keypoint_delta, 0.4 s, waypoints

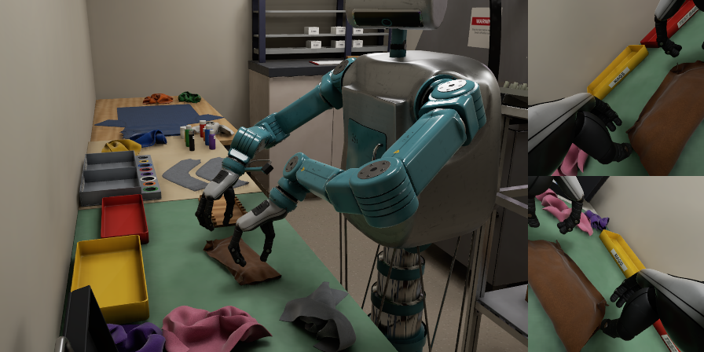R -120 524 1235, -2 100 -2, -76 -3 -65, 34, tips 15 23 124, 21 71 125, 4 71 125. L -26 524 1043, -3 100 -1, 96 3 27, 34, tips 15 -22 124, 21 -72 125, 4 -72 126. Base. Camera 589, 0 31 95, 100 0 0

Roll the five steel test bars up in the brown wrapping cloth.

R500511495507499505498501501t500498500i500502500m500502500 L491510499509500505501502502t500502500i500498500m500498500 B500500500
